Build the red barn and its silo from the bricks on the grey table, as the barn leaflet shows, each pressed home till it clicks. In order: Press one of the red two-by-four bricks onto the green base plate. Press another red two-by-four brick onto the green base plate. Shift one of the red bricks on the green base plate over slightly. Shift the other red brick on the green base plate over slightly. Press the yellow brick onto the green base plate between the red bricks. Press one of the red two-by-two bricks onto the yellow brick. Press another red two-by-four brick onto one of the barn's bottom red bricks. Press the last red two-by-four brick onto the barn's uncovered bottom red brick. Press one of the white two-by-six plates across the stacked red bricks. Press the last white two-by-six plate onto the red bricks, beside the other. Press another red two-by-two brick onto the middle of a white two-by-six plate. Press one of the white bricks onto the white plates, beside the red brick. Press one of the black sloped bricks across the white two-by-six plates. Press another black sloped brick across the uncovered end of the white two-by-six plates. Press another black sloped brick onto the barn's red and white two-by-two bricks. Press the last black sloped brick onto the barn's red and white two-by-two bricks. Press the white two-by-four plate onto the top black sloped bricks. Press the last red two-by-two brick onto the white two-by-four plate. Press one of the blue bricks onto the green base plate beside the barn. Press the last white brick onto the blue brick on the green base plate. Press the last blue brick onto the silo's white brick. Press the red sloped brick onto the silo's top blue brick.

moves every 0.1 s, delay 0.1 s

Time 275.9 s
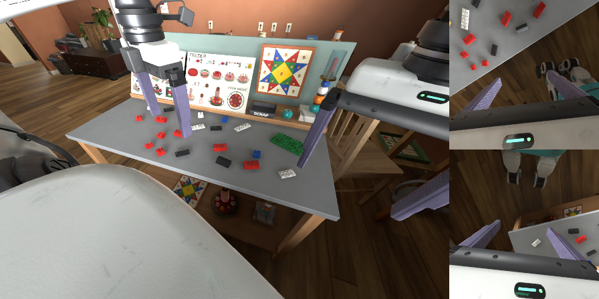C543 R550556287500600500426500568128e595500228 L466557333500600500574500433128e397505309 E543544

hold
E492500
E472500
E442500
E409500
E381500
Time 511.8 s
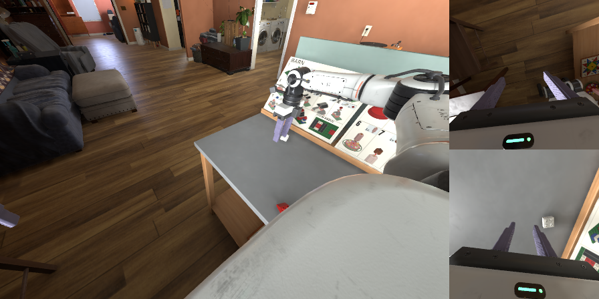C543 R566615392500600499576501565050e598536324 L371590277500600500586500551106e380530203 E463544

R527506531501484500500
R519508522501488499500
R511509514501493499500
R504506507
hold
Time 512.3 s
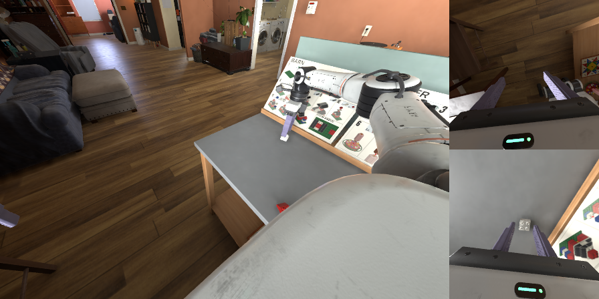C544 R577619404500600499560501580050e588538331 L371590277500600500586500551106e380530203 E463544

R500500500
R500500500500499500500
hold
R500500500
R500501500
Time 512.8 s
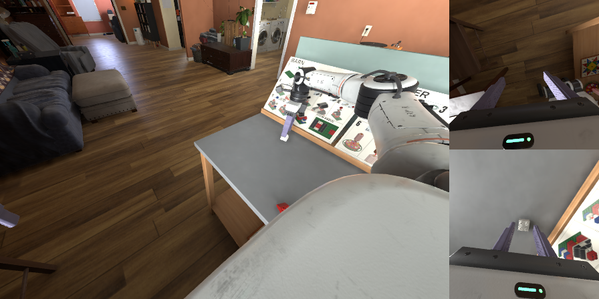C544 R577619404500600500559500581050e587539331 L371590277500600500586500551106e380530203 E463544

R500507499500499500500
R499513499500497500500
R499514499
R500512500
R500509500
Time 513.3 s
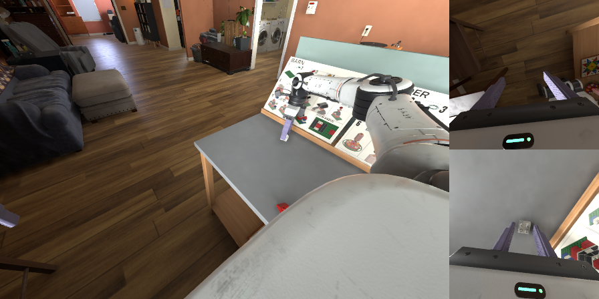C544 R576624404500600500557500582050e587540331 L371590277500600500586500551106e380530203 E463544

R500506500
R500503500
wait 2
R500500500500500500460
R500500500500500500460
R500500500500500500460
hold
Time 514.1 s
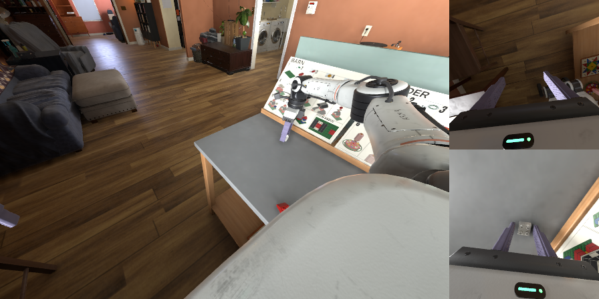C543 R576626404500600500557500582050e586541332 L371590277500600500586500551106e380530203 E463544

R500500500500500500461
hold
R500490500
R500474498e508486496 Le500501500
R500466488500499500500
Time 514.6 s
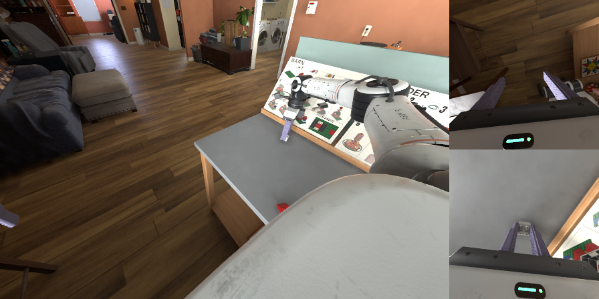C544 R576625404500600500557500582031e587541331 L371590277500600500586500551106e380530203 E463544

R498472471500497500500
R497479459500497500500
R495482452499497500500
R494484449499496500500
R495487452499496500500
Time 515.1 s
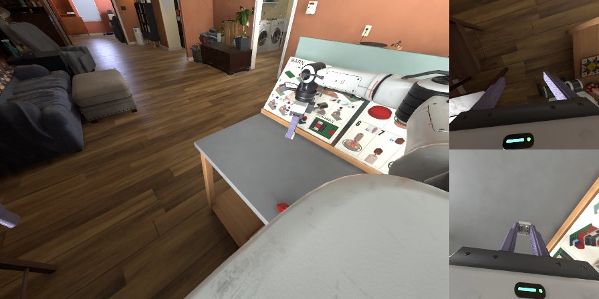C543 R575610388500600501553499585031e605536319 L371590277500600500586500551106e380531203 E463544

R497490458498497501500
R498493469498498501500
R498496480499498500500
R498498490
R500500497499500500500
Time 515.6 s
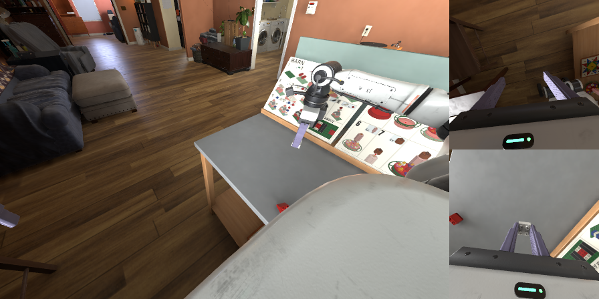C543 R573605369500600501549499587031e616540306 L371590277500600500586500551106e380531203 E463544

R500500500
hold
B500500499
B500500495
B500500488
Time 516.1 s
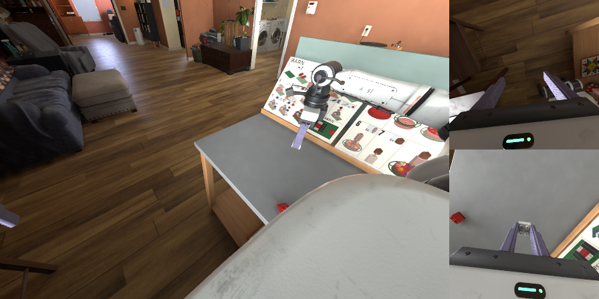C543 R573605368500600500549500587031e616540306 L371590277500600500586500551106e380531203 E463544

B500500479
R501500500 L501500501 B500500470
B500500462
R501500500 B500500454
B500500447
